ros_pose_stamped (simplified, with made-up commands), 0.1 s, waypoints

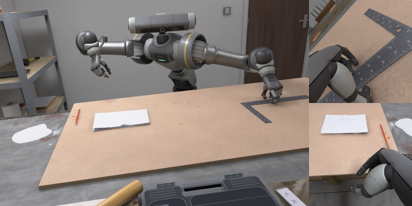R 614 -80 127, -43 38 -82, 89 34 -31, 9, tips 12 24 104, 13 55 105, 5 36 62, -8 34 55, -18 33 50. L 341 611 11, 0 0 -100, -70 -71 0, 31, tips 13 -9 91, 13 -70 92, 5 -37 62, -8 -34 56, -18 -33 50. Camera 1432 867 444, -72 -59 -37, -61 79 -7
right_pose: {position: {x: 0.6139, y: -0.0801, z: 0.1275}, orientation: {x: -0.576, y: -0.760, z: -0.023, w: 0.300}}
right_gripper: {position: 0.0092}
right_thumb: {thumb_x: 0.0124, thumb_y: 0.0237, thumb_z: 0.1043}
right_index: {index_x: 0.0127, index_y: 0.0545, index_z: 0.1050}
right_middle: {middle_x: 0.0052, middle_y: 0.0365, middle_z: 0.0624}
right_ring: {ring_x: -0.0081, ring_y: 0.0339, ring_z: 0.0554}
right_little: {little_x: -0.0178, little_y: 0.0329, little_z: 0.0502}
left_pose: {position: {x: 0.3413, y: 0.6115, z: 0.0109}, orientation: {x: 0.925, y: -0.379, z: 0.001, w: 0.002}}
left_gripper: {position: 0.0312}
left_thumb: {thumb_x: 0.0129, thumb_y: -0.0093, thumb_z: 0.0914}
left_index: {index_x: 0.0131, index_y: -0.0696, index_z: 0.0918}
left_middle: {middle_x: 0.0052, middle_y: -0.0368, middle_z: 0.0620}
left_ring: {ring_x: -0.0084, ring_y: -0.0341, ring_z: 0.0555}
left_little: {little_x: -0.0181, little_y: -0.0330, little_z: 0.0503}

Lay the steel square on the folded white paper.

right_pose: {position: {x: 0.6140, y: -0.0799, z: 0.1274}, orientation: {x: -0.575, y: -0.761, z: -0.022, w: 0.300}}
right_gripper: {position: 0.0093}
right_thumb: {thumb_x: 0.0125, thumb_y: 0.0237, thumb_z: 0.1038}
right_index: {index_x: 0.0125, index_y: 0.0544, index_z: 0.1054}
right_middle: {middle_x: 0.0052, middle_y: 0.0364, middle_z: 0.0624}
right_ring: {ring_x: -0.0082, ring_y: 0.0340, ring_z: 0.0545}
right_little: {little_x: -0.0175, little_y: 0.0330, little_z: 0.0497}
left_pose: {position: {x: 0.3414, y: 0.6114, z: 0.0093}, orientation: {x: 0.925, y: -0.379, z: 0.001, w: 0.002}}
left_gripper: {position: 0.0254}
left_thumb: {thumb_x: 0.0128, thumb_y: -0.0121, thumb_z: 0.0903}
left_index: {index_x: 0.0131, index_y: -0.0655, index_z: 0.0912}
left_middle: {middle_x: 0.0052, middle_y: -0.0368, middle_z: 0.0622}
left_ring: {ring_x: -0.0084, ring_y: -0.0341, ring_z: 0.0556}
left_little: {little_x: -0.0179, little_y: -0.0331, little_z: 0.0504}
